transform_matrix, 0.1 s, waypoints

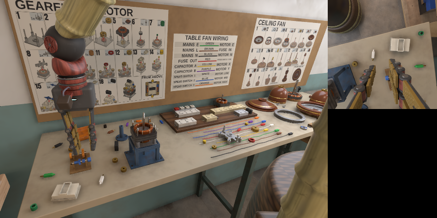R 262 591 143, 1 -1 -100, -23 97 -1, 30. Camera -174 368 459, 91 -1 -41, 1 -100 4
matrix: -0.974 -0.228 0.008 0.262 -0.228 0.974 -0.009 0.591 -0.005 -0.011 -1.000 0.143; gripper: 0.030

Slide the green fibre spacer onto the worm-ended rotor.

matrix: -0.980 -0.197 0.002 0.239 -0.197 0.980 0.008 0.615 -0.004 0.007 -1.000 0.125
